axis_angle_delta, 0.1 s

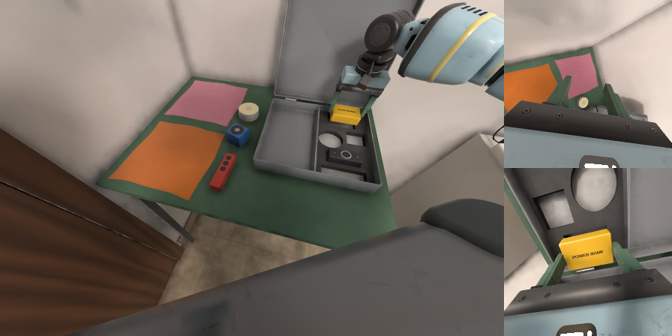R 595 -440 66, 1 0 -100, 51 86 0, 84. L 729 93 397, 62 -9 -78, 42 -81 42, 59. Base. Camera 215 -19 417, 56 -15 -81, -27 -96 0

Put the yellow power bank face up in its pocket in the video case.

right position: 0.0 0.0 -0.3; gripper: 7.8
left position: 0.0 0.0 0.0
base: 0.0 0.0 0.0
